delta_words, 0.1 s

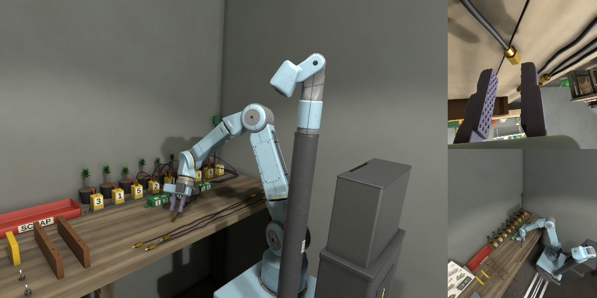R -148 468 949, -13 87 -48, 96 0 -27, 24. Base. Camera 510, 1 23 97, 100 -5 0

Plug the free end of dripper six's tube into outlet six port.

R left 5 down 11 near 10 ccw 1 B500500500
